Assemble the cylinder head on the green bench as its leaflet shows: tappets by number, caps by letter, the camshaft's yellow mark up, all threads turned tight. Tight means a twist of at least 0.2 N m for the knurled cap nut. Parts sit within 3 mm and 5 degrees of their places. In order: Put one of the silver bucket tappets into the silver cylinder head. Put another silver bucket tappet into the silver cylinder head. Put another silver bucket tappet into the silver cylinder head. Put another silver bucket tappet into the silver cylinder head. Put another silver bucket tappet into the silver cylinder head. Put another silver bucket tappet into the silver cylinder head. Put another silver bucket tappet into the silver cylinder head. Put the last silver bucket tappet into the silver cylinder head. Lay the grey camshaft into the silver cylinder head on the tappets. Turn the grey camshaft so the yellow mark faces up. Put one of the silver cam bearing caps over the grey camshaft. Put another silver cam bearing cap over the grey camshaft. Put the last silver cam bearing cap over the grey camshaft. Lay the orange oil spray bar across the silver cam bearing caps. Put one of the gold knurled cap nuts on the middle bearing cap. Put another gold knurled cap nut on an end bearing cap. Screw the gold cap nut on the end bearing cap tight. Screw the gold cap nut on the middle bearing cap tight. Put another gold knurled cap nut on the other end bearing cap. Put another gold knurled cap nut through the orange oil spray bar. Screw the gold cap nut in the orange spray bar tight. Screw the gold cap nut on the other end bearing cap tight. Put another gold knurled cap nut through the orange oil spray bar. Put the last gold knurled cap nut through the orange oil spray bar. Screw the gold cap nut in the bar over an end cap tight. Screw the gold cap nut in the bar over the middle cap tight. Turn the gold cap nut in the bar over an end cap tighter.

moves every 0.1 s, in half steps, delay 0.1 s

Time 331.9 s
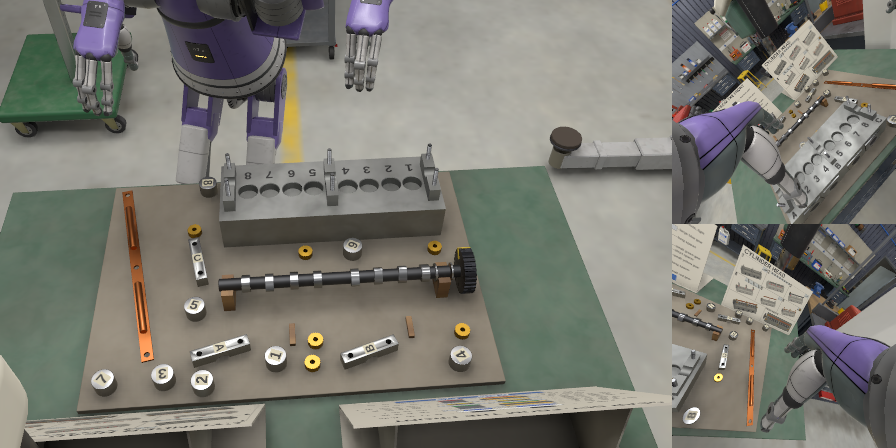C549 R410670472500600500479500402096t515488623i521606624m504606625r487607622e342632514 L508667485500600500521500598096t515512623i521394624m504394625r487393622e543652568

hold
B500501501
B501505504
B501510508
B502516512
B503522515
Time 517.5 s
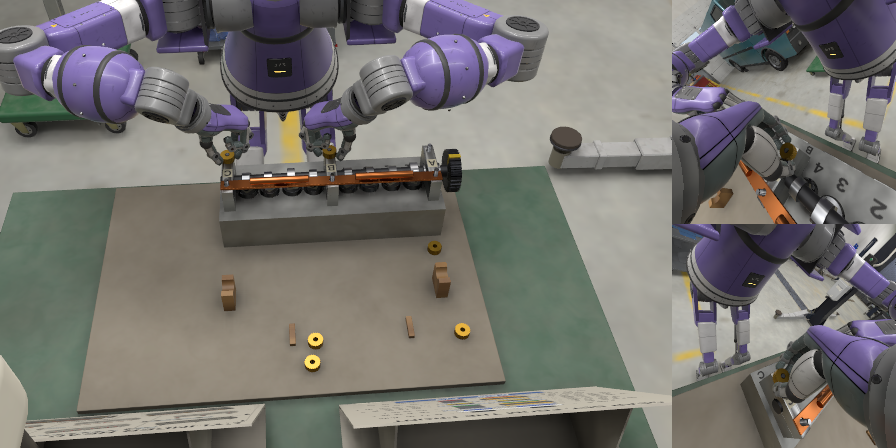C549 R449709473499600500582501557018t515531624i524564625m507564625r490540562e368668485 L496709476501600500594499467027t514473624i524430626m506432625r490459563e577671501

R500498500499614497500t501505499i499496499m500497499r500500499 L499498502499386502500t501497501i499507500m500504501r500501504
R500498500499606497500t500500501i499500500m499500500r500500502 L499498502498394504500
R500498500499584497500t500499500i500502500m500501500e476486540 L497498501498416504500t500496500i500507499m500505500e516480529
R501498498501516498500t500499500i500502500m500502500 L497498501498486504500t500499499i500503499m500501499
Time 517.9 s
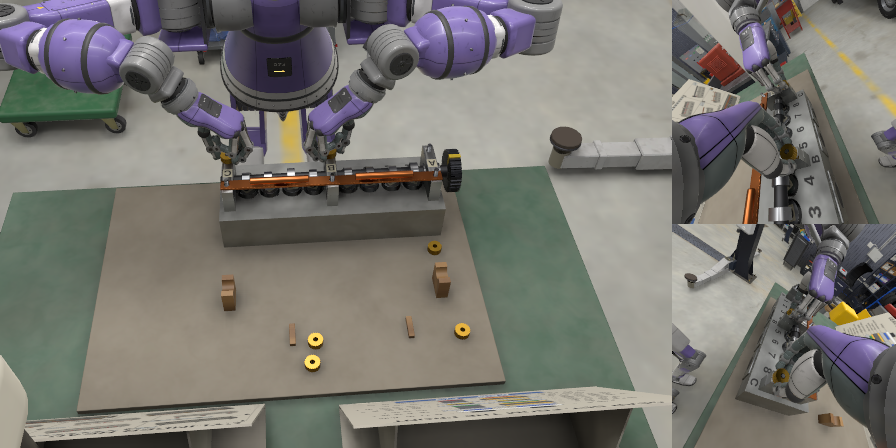C549 R449709473499600500599501484020t515529625i524564626m506565626r490540562e357666499 L496709477501600500591499542021t515471625i524434626m506435626r490460566e586667514

R499500497501446498500t500498499i500502500m500502500e514516478 L499500497499556502500t500495499i500504499m500502499r500499499
R500502496500404500500t500497500i500503500m500503500 L502502496500596500500t501490497i499505498m500503498r500500497e481532463
R501502498500390500500t500498500 L502500496500610500500t501488497
R503498499500384500500 L500500500502618501500t501490497i499507498m500503499r500500497
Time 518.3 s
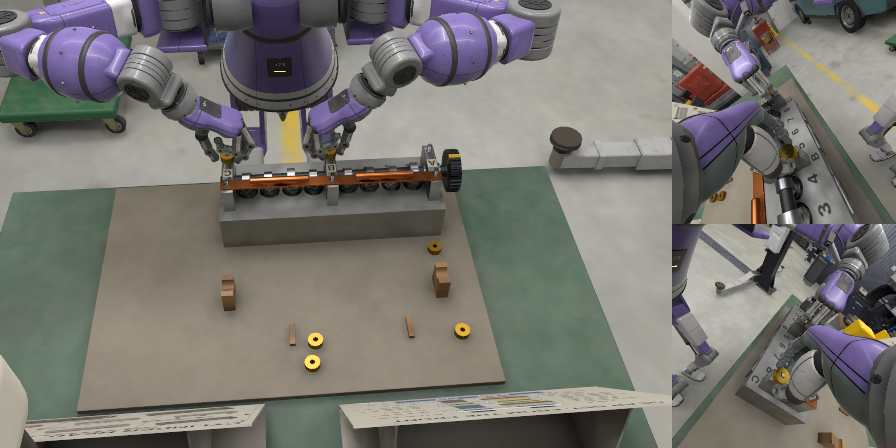C549 R449709473499600499598501522026t515527624i524568626m506568626r490540563e358668497 L496709476501600499600499505019t515470624i524435626m506437624r490460565e585668512

R503500499502384501500t500499500r500500501 L498500499500616500500i499508498r500500497
R503500499502384501500r500500502 L498500499500616500500t500492498r500500497e432506421
R502500501502382501500t500500501i499498500m500498500r500500503e585494433 L500500500500618500500t500493498i499508498r500500498
R502500501500384500500t500504501i499494500m500494500 L501500498500616500500t500497499i500503499m500501499r500499500e419490431
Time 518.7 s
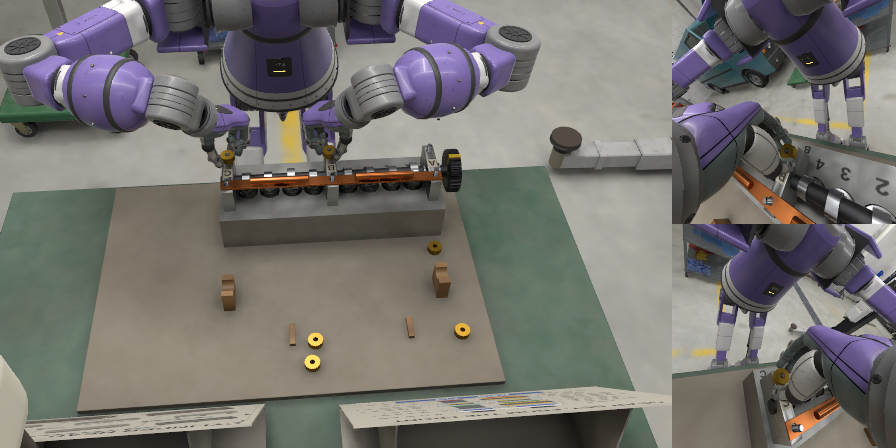C549 R449709473501600500550500586027t515526624i524568626m507569626r490540564e373670481 L496709476499600500571500429018t515469624i524435626m506437625r490460561e573673497

R503500499499386502500t500505500 L501500498498614499500t501500500i500499500m500499500r500500502
R503500499499450502500t500503500i500497500e540492479 L503500499499548497500t501501500i500499500
R501500498498538504500t501505499i500498499m500498499 L503500499499460497500t501502500i500499500m500499500
R497500501498596504500t501509497i499495498m500496498r500500497 L504500502499402497500t500503500i500499500m500498500e574492555
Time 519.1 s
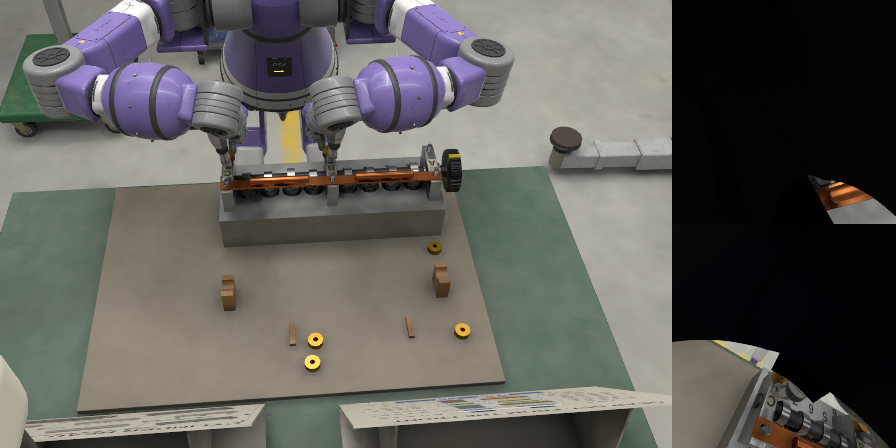C549 R450709473501600500500500600021t515529625i524565626m507565626r490540566e387669472 L496709476499600500526500403021t515470624i524432626m506435625r490460562e560672486

R497502501499616502500t501512496i499494498m499494497 L504500502500382500500t500503500i500498500
R498500499500620500500t501511497r500500497e411498567 L502500501499378502500m500499499
R498500499498618499500i499494499r500500497 L500498500499382502500
R499500502498620499500e422488581 L501498503499380502500t500501500m500499500r500500501e565484584
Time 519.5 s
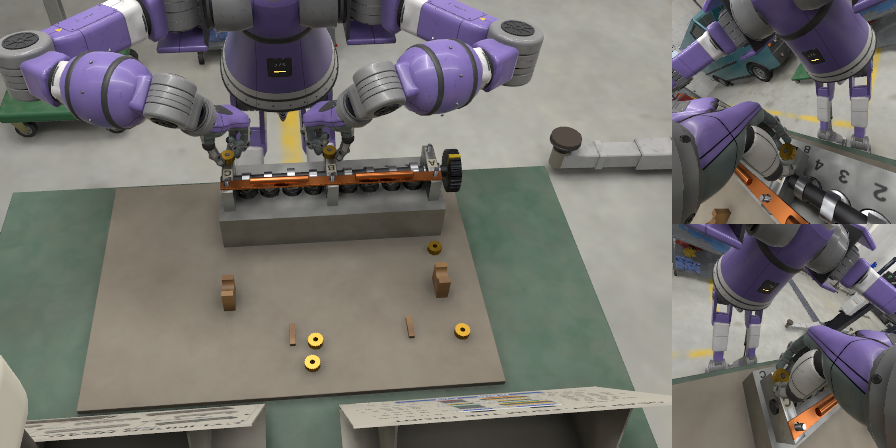C549 R449709473499600500572501569018t515531624i524564625m506564625r490540563e371669482 L496710476501600499587499452026t515473624i524430626m506433624r490460563e575671498

R499500502498616499500r500500498 L501498503499382502500t500501501i499503500m500499501r500500504
R500500500499612497500t501504499i500498499m500498499r500501500 L499498502498386504500t500497501i499507500m500503501
R500500500499606497500t501500500i500501500m500501500r500500502 L497498501500394504500r500500502e525478546
R500498500499570497500t500499500i500502500r500500502 L497498501500428504500t500495500i500503499m500505500
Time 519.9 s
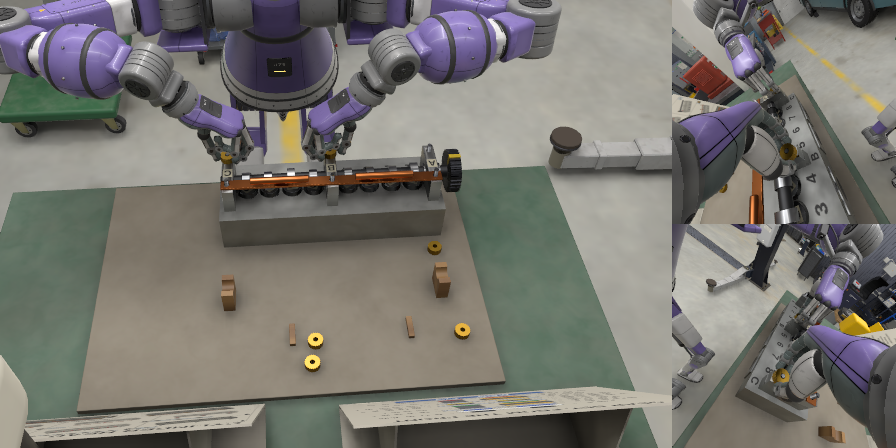C549 R449709473499600500600501495018t515531624i524564625m506564625r490541561e358667497 L496709477502600500595498530023t515472625i524434626m506434625r490460566e585668513

R501500498501498498500t500499500i500502500m500502500 L500498500498502504500t500498499i500503499m500500499
R501500498502434501500t500498500i500502500m500502500 L501500498500566500500t501493498i500504499m500501499r500500499e493522481
R500502496500400500500t500497500i500503500m500503500 L500502496500600500500t501489497i499507499m500503499r500500497
R501500498500388500500m500502500 L499502497500610500500i499508498m500504499
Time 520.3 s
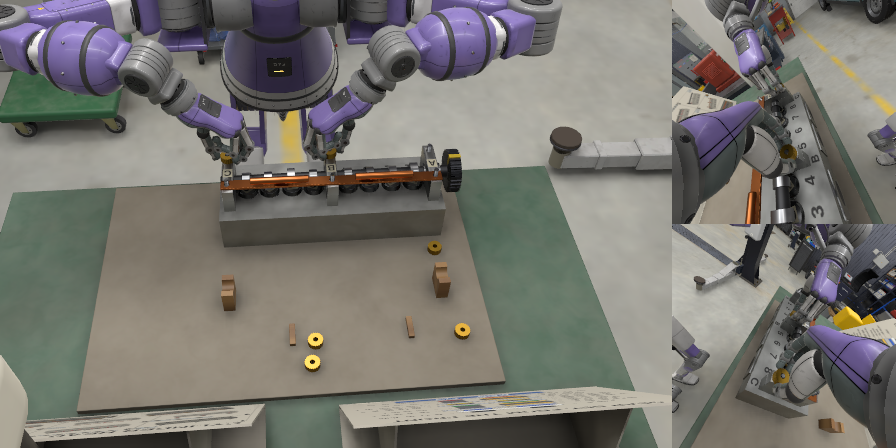C549 R449709473499600500600501505023t514529624i524567626m506567625r490541562e357667499 L496709477501600500598499521020t516470624i524435626m506436624r490460566e586667514

R500500500501382498500t500498500r500500501 L499500497501618503500t500489497i499509498m500504499r500500497
R503500499502382501500t501498500r500500502 L499500497502618501500r500500497
R503500499502380501500r500500503 L499500497500620500500e424512415
R503500499502384501500t501503500i499497500m501498500r500500503e589494433 L499500497500616500500t500492498i498507498m500503499r500500498e423494426
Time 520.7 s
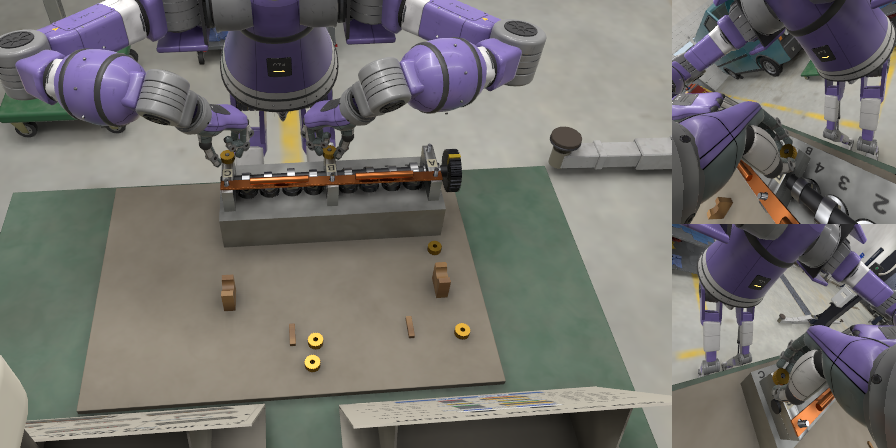C549 R449709473500600499564500577028t515526624i524569626m506568625r490541564e369670484 L496709476499600500582500442018t516469624i525435626m506437625r490460561e577673500

R502500501500382500500t500505500i499494500m501495500 L501500498501618498500t500497499i499503499m500501499r500500501
R503500499499392502500t500505500i500494500e583490452 L501500498499608497500t500501500i500500499m500499500e421490442
R501500498499464502500t500504500i500495500m500495500 L501502498499536497500t500502500i500499500
R500500500498552504500t500503499i500498499m500499499 L503500499499448497500t500502500i500499500m500499500
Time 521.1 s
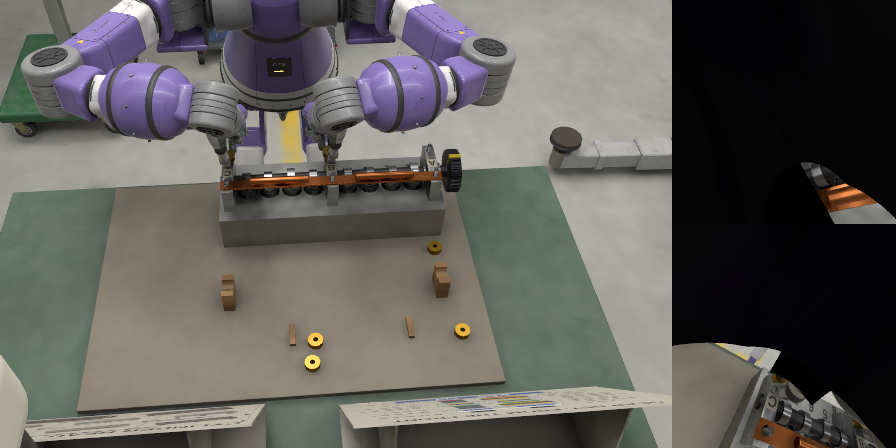C549 R450709473501600500493500600020t516529625i524565626m507565626r490541566e386669473 L496709476499600500519500402021t516470624i525433626m506435625r490460562e561672486

R497500501499606502500t500506498i499495498m499497498r500500498e422498546 L504500502498394499500t500503500i500499500m500498500e575498558
R498500499499614502500t501510497i499494498m499495498r500500497 L502500501500386500500t500504500i500497500m500497500
R498500499500576500500t502510497 L500498500501422503500t500503500
R500500500501534498500t502510497i499493498m500495498r500500497 L500498500501464503500i500497500m500499500r500500501
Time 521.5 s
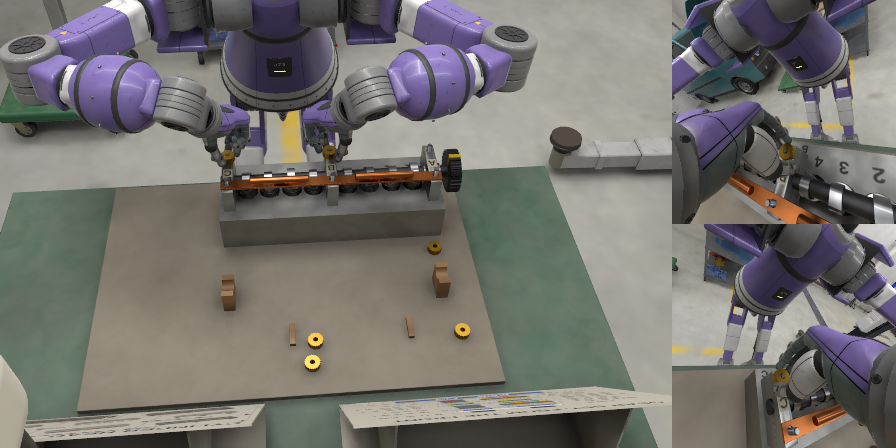C549 R449709473500600499556501583018t514531624i524564625m506564625r490541564e375669480 L496709476500600500575499434027t516473624i525431626m506432625r490460562e571672495

Rr500500497 Lt500501500i499500499r500500503
hold
R500498500500506500500i498494498r500500497 L500500500500496500500r500500502e503492503
R500500500499542502500e471492526 L500500500500458500500i500501500r500500501e524490529
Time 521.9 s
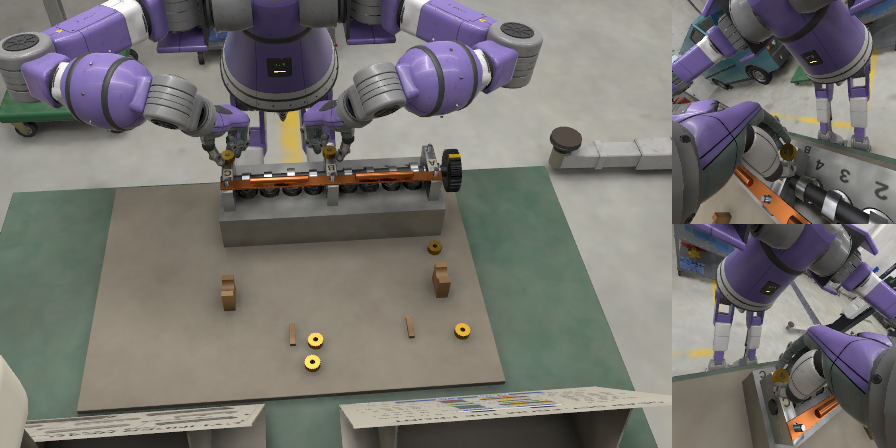C549 R449709473500600500562500579018t515531624i524563625m506564625r490541561e372669482 L496709476500600500580500440029t515474624i524430625m506431625r490460565e574672498

R498500499499586502500 L500500500500414500500r500500501
R500498500500612500500t502510498r500501498 L501500503500388500500
R500500500498616499500t502508498i499494498m500496499e438488575 L501498503500384500500t500499500i500502500m500502500e550476575
R500500500498610499500t501503500i500498500m500499500r500500499 L499498502499390502500t500496500i500505500m500505500
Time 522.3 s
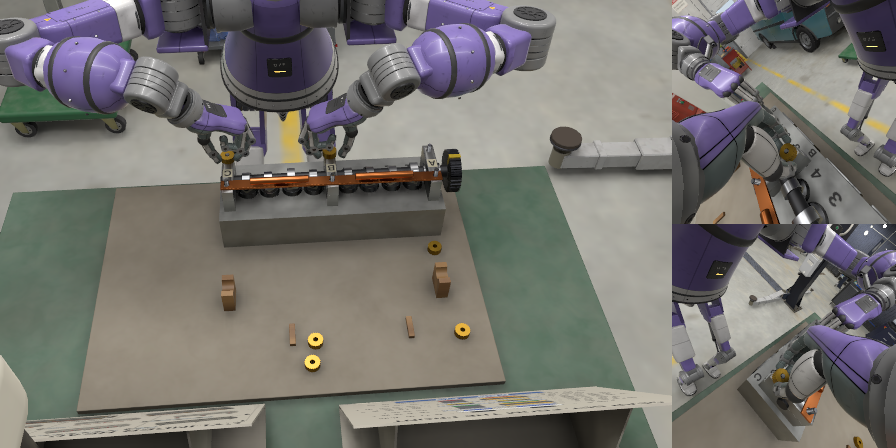C549 R449709473499600500595501530018t515531624i524564625m506564625r490541558e363668491 L496709476501600500600499495028t515475624i524431625m506431625r490460566e582670507

R500498500499604497500t500500499i500501500m500501500r500499501 L499498502499396502500i500505500
R500498500501556498500t500499500i500502500m500501500 L499500502499444502500t499496500i500505500m500505500
R500500500501482498500t500499500i500502500m500502500 L499500497499518502500t499497500i499500500
R499502497500424500500t500498500i500502500m500502500 L502502496500576500500t501497499i499502499m500501499e487526475
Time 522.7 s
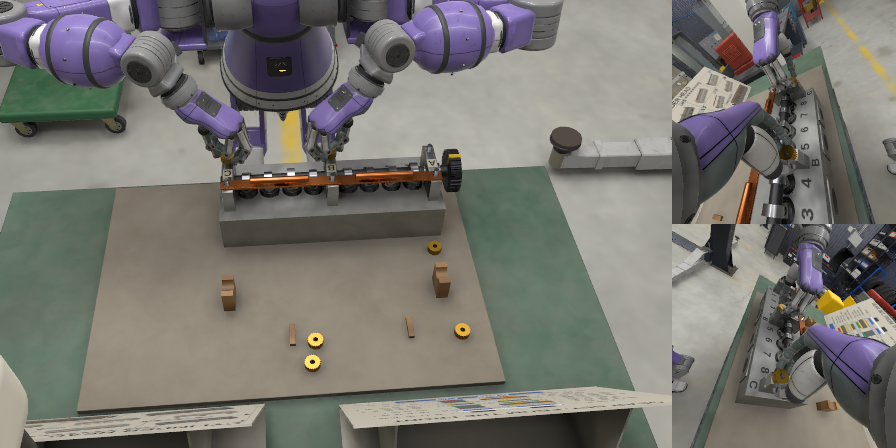C549 R449709474499600500597500478021t515529624i524566625m506566625r490540558e356666501 L496709477501600500588500547021t515472624i524436626m506436626r490460566e586666515

R500502496500396500500i500502500m500503500 L502502496500604500500t501493498i499504498m500502498r500500498
R502500496502386501500m500502500 L501500498500612500500t501490497i499507498m500503498r500500497
R503500499502382501500m500500499 L498500499500616500500i499508498
R502500501500382500500t500499500i500501500m500499500r500500501 L498500499500618500500m500504499r500500497e434514418
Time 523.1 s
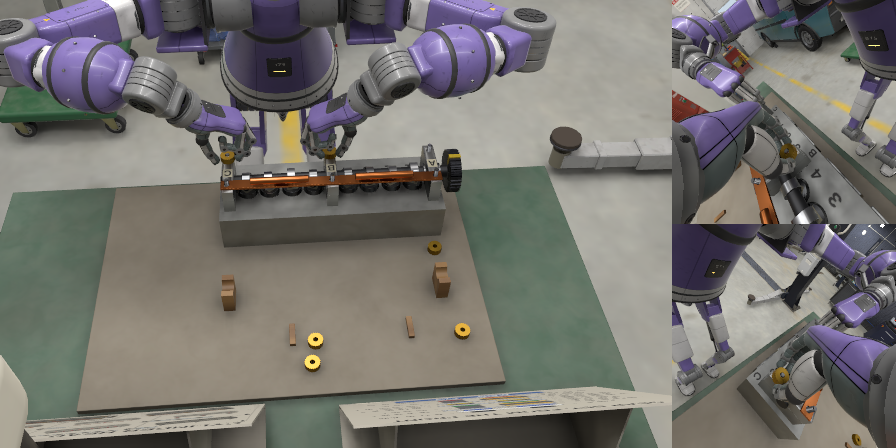C549 R449709473500600499587501549026t515527624i524568625m506568625r490540558e362668491 L496709476501600499597499476019t516469624i524434625m506437624r490460563e582671507

R502500501500386500500t500498500m500500501r500500504 L500500500500616500500r500500497
R502500501502382501500t500502501i500496500m500498501r500500507e589494434 L500500500500618500500t500495499i500506499m500502500r500500498e418492424
R503500499501382503500t500503501i500494500m500495500r500500506 L501500498500616500500t500498500i500502500m500501500r500500501
R503498499499404502500t500504501m500494500e573474460 L503498499501596498500t500501500i500499500m500499500r500500502e432488452
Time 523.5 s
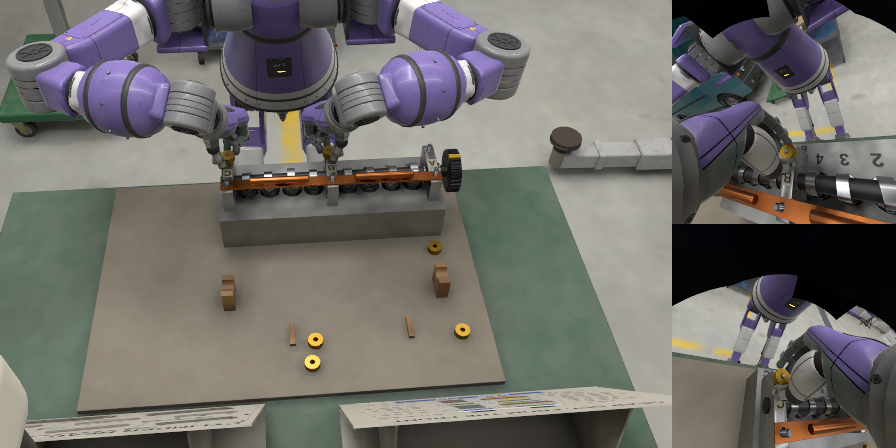C549 R449709473501600500523500597024t515527624i524567626m506567626r490540564e379670477 L496709476499600500547500412019t515469624i524434626m506437625r490460561e568673491

R502500501499486502500t500501499i499499499m500499499e512470497 L503500499499514497500t500502500i499499499m500499499r500500502
R498502499499568502500t500505498i499497499m500499499r500500499 L503500499499432497500t500503500i499498499m500498499
R498502499499608502500t501509497i499495498m500496498r500500497 L504500502498390499500
R498500499499616502500t501510497m500495498 L502500501500382500500i500499500e585492575
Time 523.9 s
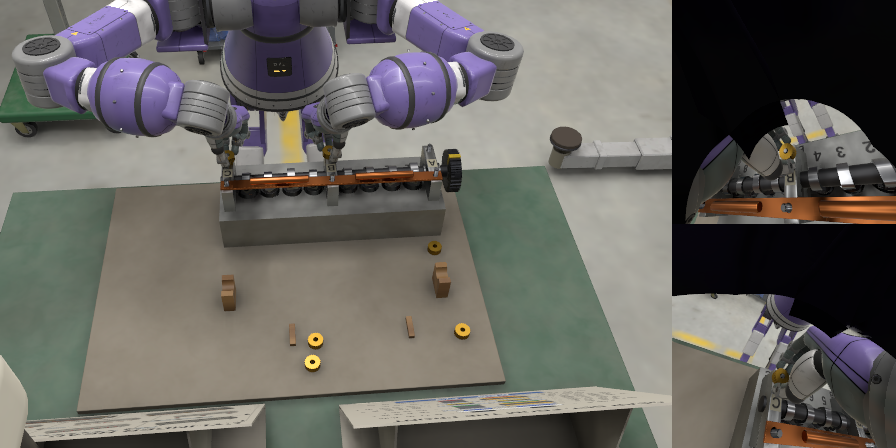C549 R450709473500600500526500596020t515530624i524565625m506565625r490540565e382666475 L496709476500600500550500413024t515471624i523432625m506434625r490460563e564671488

R498500499500618500500i499495499r500500497 L502500501499382502500
R497500501500618500500i499494499m500495498r500500497 L502500501499382502500
R499500502500618500500e428490577 L499500502499382502500m500499500
R499500502498616499500t501506499i499496499m500497499 L499498502499382502500t500498501i500502500m500502501r500500503
